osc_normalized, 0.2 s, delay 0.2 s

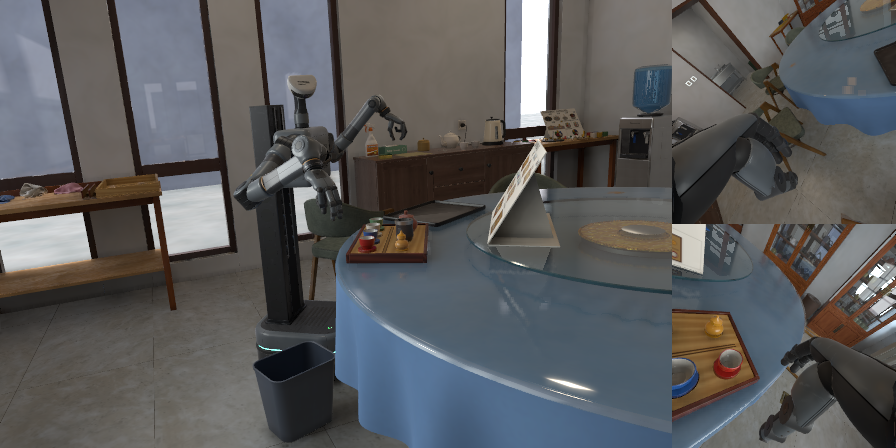R 369 -668 911, 3 1 -100, 63 -78 1, 85, tips 16 -4 124, 28 97 125, 6 97 125, -13 41 66. L 375 554 1047, -1 0 -100, -99 -11 1, 22, tips 17 -28 123, 25 -66 125, 6 -66 124, -13 -40 67. Base. Camera 820 -2041 1212, -29 93 -23, 96 29 -7

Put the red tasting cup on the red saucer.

[-0.137, -0.029, 0.040, -0.016, 0.023, -0.058, -0.75, 0.000, 0.000, 0.000, 0.000, 0.000, 0.000, 0.000, 0.000, 0.000, 0.000, 0.000, 0.000, 0.000, 0.000, 0.000, 0.000, 0.000, 0.000, 0.53, 0.000, 0.000, 0.000, 0.000, 0.000, 0.000, 0.000, 0.000, 0.000, 0.000, 0.000, 0.000, 0.000, 0.000, 0.000]
